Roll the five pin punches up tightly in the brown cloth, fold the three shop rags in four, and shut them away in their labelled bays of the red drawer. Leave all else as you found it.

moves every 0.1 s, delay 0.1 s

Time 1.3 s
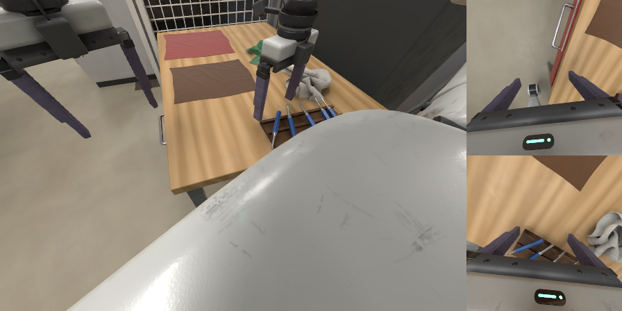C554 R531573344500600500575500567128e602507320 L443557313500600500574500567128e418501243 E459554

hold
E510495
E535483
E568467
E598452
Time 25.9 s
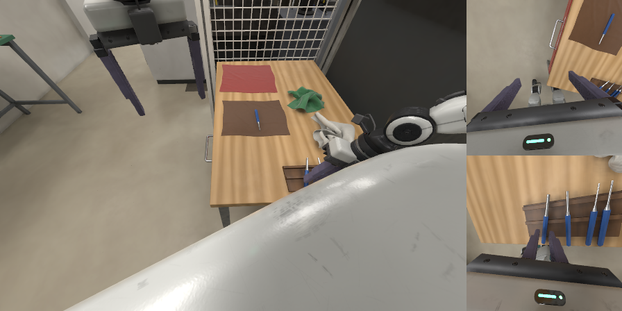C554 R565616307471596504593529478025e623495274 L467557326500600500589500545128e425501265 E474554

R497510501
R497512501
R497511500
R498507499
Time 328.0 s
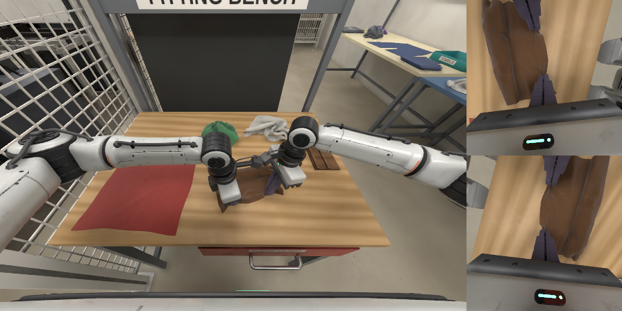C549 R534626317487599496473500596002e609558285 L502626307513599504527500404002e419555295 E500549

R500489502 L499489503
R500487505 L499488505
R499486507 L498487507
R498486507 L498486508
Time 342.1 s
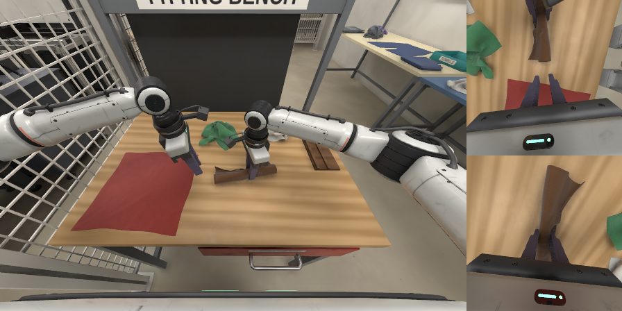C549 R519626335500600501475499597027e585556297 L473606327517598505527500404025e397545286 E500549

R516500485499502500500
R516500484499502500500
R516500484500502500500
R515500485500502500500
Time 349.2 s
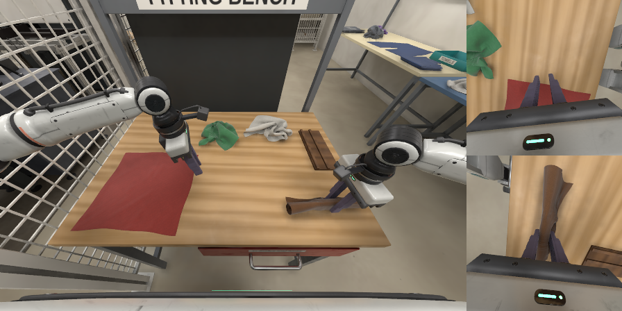C549 R581621303500600500491500600026e636544252 L473606327517598505527500404025e396545286 E500549

R500490496
R500490496
hold
hold
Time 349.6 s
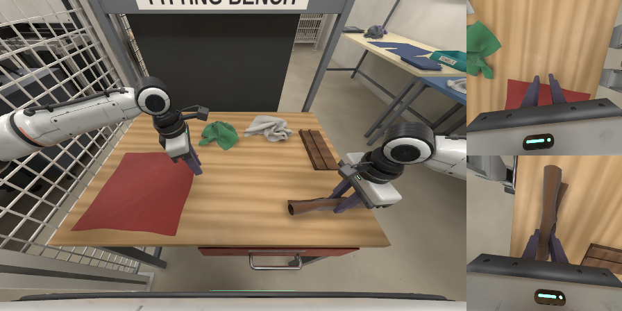C549 R581617301500600500491500600026e636543251 L473606327517598505527500404025e396545286 E500549

R500498500
hold
hold
hold
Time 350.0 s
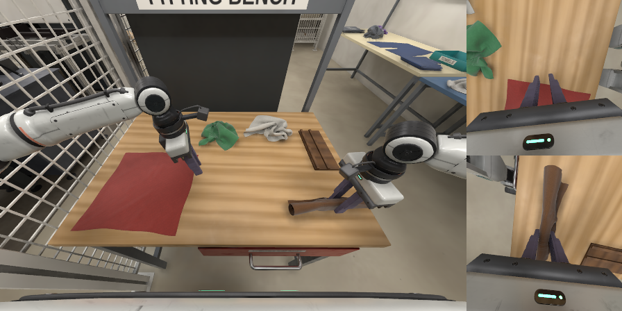C549 R581617301500600499491501600026e636543251 L473606327517599505527500404025e396545286 E500549

hold
hold
hold
hold
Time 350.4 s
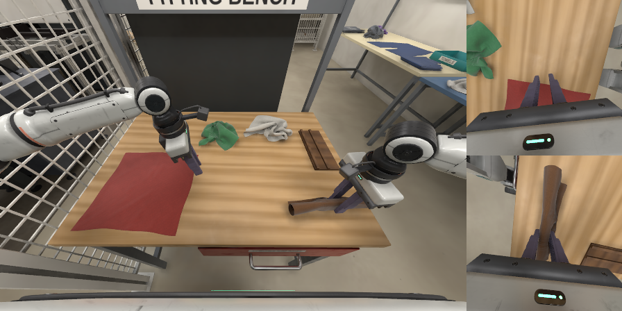C549 R581617301500600500491501600026e636543251 L473606327517599505527500404025e396545286 E500549

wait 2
R500500501496500500500
R500501501491500500500
R499501502490500499500
R499501502490500499500
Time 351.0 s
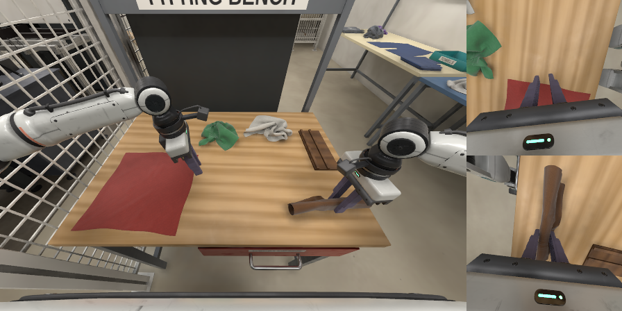C549 R581617301500600492491508599026e635544254 L473606327517599505527500404025e396545286 E500549

R499501501490500499500
R500501502491500499500
R500502504491500499500
R500503505491500499500
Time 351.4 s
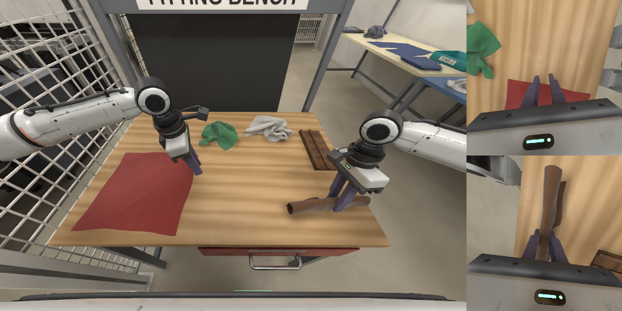C549 R581618302502597477492523597026e631547262 L472606327517599505527500404025e396545286 E500549

R499504506491500499500
R499504506492500499500
R499504506492500499500
R500503506492500500500
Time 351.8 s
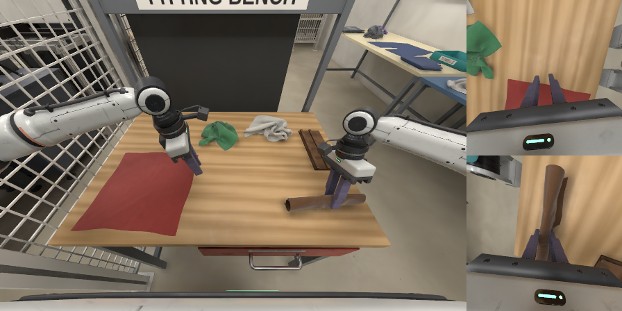C549 R581621304503593463492537593025e625549270 L473606327517599505527500404025e396545286 E500549

R499502507495500500500
R499502508498500499500
R500502508499500499500
R499501508498500500500e492500509
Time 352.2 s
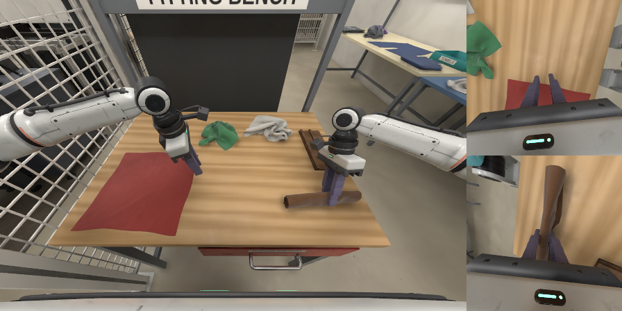C549 R581622307504590456493544589025e620551276 L473606327517599505527500404025e396545286 E500549

R499501508e493499508
R499502509499500500500e493501507
R500501507e495500505
R499500504e496498505
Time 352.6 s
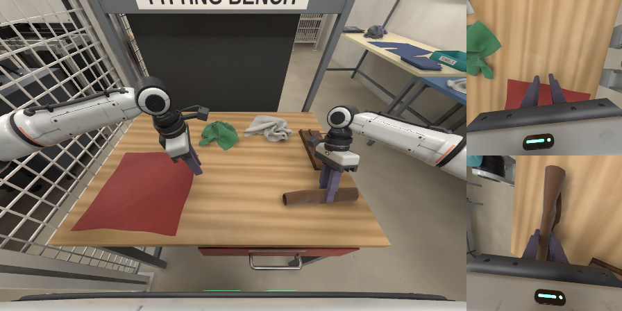C549 R580624311504588453493547588025e617552279 L473606327517599505527500404025e396545286 E500549

R500499504e497498504
R500499504
hold
hold
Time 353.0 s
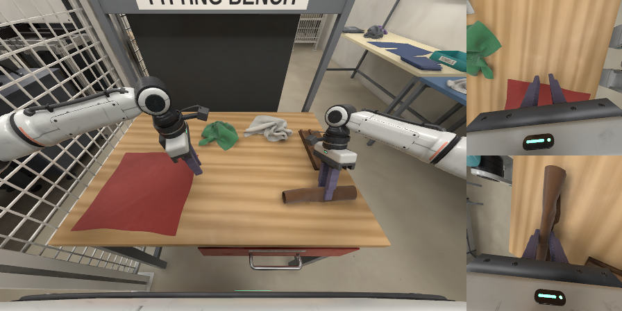C549 R580624313504588453493547588025e616551281 L473606327517598505527500404025e396545286 E500549

hold
hold
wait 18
R499499500500500500510
R499498500501500500514
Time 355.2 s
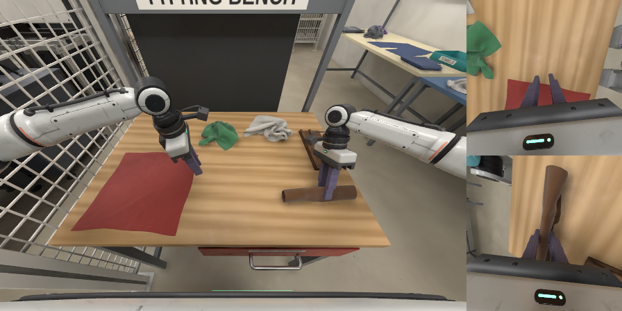C549 R580624313504588453493547588025e616551281 L473606327517598505527500404025e396545286 E500549

R500497500
R500497500501500500521
R500497500502500501500
R500498500502500501506
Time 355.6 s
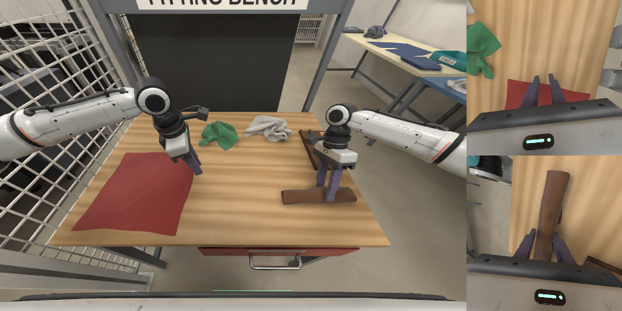C549 R580623313504589455493545589046e616551280 L473606327517598505527500404025e396545286 E500549

R501498501501500500500
R500498502501500500506
R499498503502500500500
R500496503503500500500
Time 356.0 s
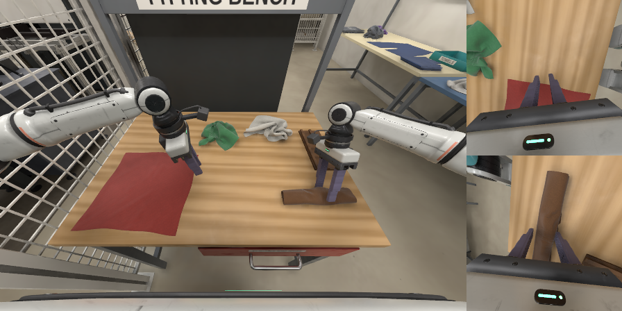C549 R580622314503591458492543590058e617550279 L473606327517598505527500404025e397545286 E500549

R500492504505500500500
R500487504508500501500
R500484504509500501500
R500483504510500501497
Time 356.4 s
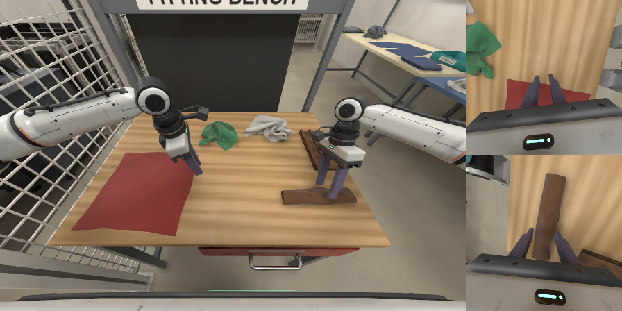C549 R580618315503594467492533594058e620548277 L473606327517598505527500404025e396545286 E500549

R500482500513500501500
R500479495516500501500
R501478492517500501500
R501479492516500502494
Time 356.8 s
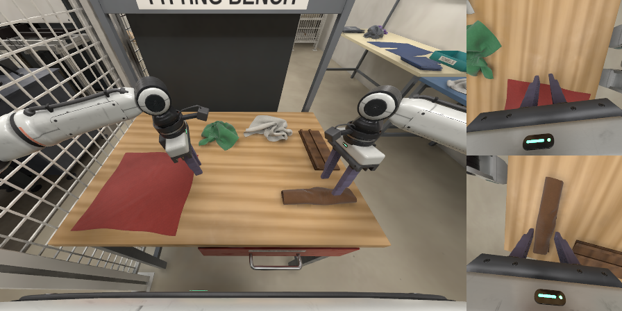C549 R580609315501599488492512599055e628544268 L473606327517598505527500404025e396545286 E500549

R500487495509500501500
hold
hold
hold
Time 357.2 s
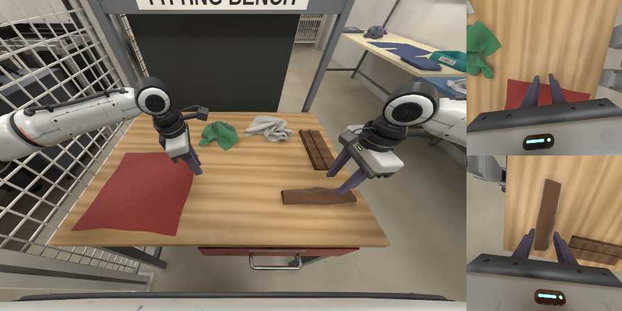C549 R580605313500600500492500600049e633542260 L473606327517598505527500404025e396545286 E500549

hold
hold
hold
R487501497500507500497 L498501505500495500500
R473503494500514499496 L496503510500490500500
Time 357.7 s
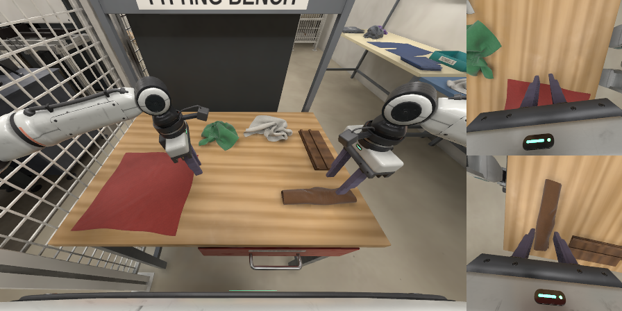C549 R580605313500600499492501600049e633542260 L473606327517598505527500404025e396545286 E500549

R468503493499517499500 L496504511499489500500
R468503493499517499500 L496504511499489500500
R469503493499516499500e486501522 L496503511500489501500
R469503493499516499496e483502523 L496503511500489501500
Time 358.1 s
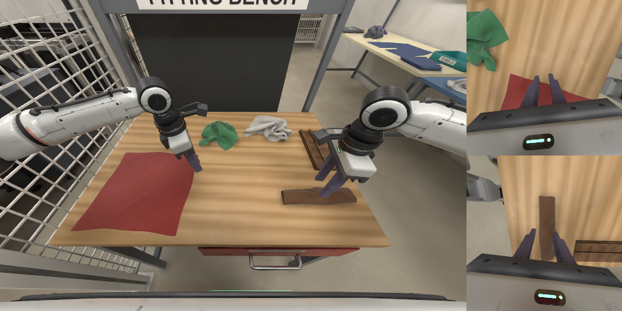C549 R567606310502600499515501599045e628544268 L471608331516599506542499409025e397545286 E500549

R468502494499517499500e482503523 L496503511500488501500
R468503493499517499497e481505522 L496504511500488500500
R469503493500516499500 L496504510500489500500
R469503493500516499500 L496503510500489500500
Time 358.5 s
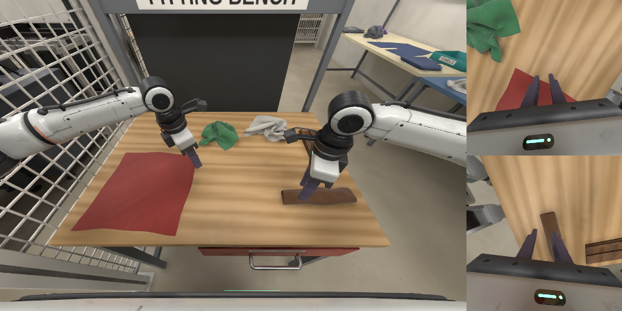C549 R553607307503600497540501592038e619545278 L469609336513599509557499418025e399546287 E500549

R469503493499517500500 L496504511500489501500
R468503494499517500496 L496504511500489501500
R468503494499516499500 L496503511500489500500
R469503493499516499500 L496503511500489500500
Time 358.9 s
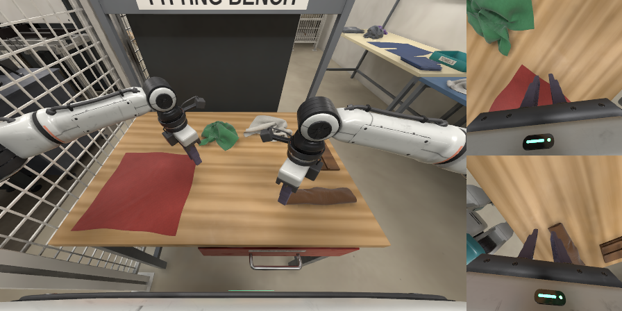C549 R539609304504600495562501579034e609548287 L467611341511599510571500429025e400547288 E500549

R469503493499517499500 L496504511500488501500
R469503493500517499495 L496504510500488501500
R468503493500516499500 L496503510500489500500
R468503493499516500500e471501512 L496503510500489500500
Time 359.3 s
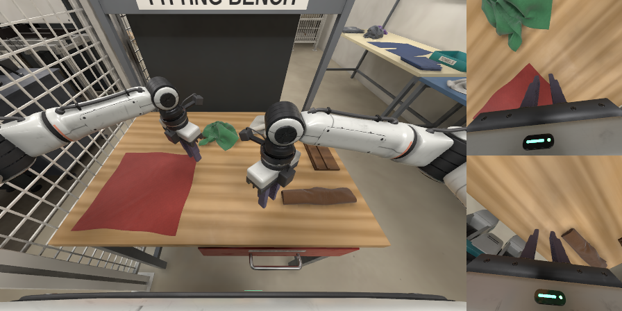C549 R525610300505600493580500560029e596551294 L465613345508599512582500443025e402547289 E500549

R469504493498517500500e475504509 L496504508500491500500
R469505493498517501500e474507507 L497504505500493500500
R468506492498516501500 L498504503500493500500
R469505492498516501500 L497505503500493500500
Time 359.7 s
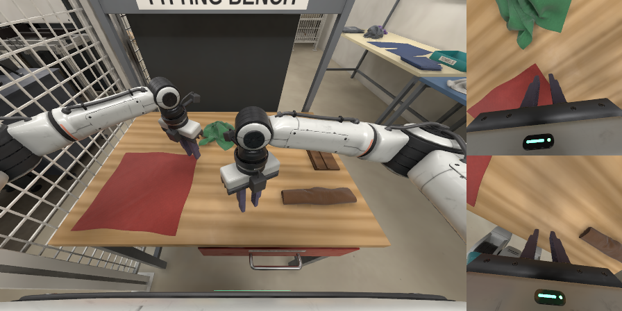C549 R511612297503599490592501538029e584552299 L464614349507599512589500455025e404548290 E500549

R469505492497516500500 L497505503500493500500
R468505492497516500497 L498504504500494500500
R468505492498517501500 L498504504500494500500
R469505493498517501500 L498504503500493500500e501497501
